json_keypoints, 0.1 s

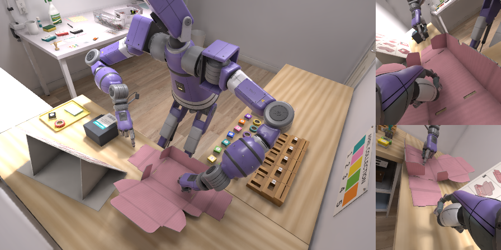R 334 -85 44, 0 1 -100, 63 78 0, 0, tips 33 78 94, 29 110 121, 5 40 64, -10 38 59. L 383 311 15, 0 6 -100, -6 100 6, 0, tips 33 -78 94, 29 -110 122, 6 -40 64, -10 -38 58. Base. Camera 817 503 838, -63 -35 -69, -56 83 9
{"right": {"points": [334.4, -85.7, 163.7, 327.6, -92.7, 43.7, 340.1, -77.1, 43.8], "thumb": [33.2, 77.7, 94.1], "index": [28.6, 109.8, 121.0], "middle": [5.0, 40.4, 64.1], "ring": [-9.8, 37.7, 58.7]}, "left": {"points": [383.9, 304.3, 134.4, 382.9, 321.0, 15.1, 384.1, 301.1, 14.0], "thumb": [32.5, -78.1, 94.4], "index": [28.8, -109.7, 121.5], "middle": [5.6, -40.3, 64.1], "ring": [-10.1, -37.7, 58.3]}, "base": [0.0, 0.0, 0.000]}

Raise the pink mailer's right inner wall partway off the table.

{"right": {"points": [332.2, -86.4, 143.7, 324.6, -93.9, 23.8, 338.3, -79.3, 23.7], "middle": [5.0, 40.4, 64.0], "ring": [-9.8, 37.7, 58.6]}, "left": {"points": [382.4, 301.4, 120.4, 381.2, 325.7, 2.5, 382.4, 305.9, 0.1], "thumb": [32.9, -78.2, 94.5], "index": [26.8, -96.8, 125.0], "middle": [5.5, -40.0, 64.6]}, "base": [-0.1, 0.0, 0.000]}
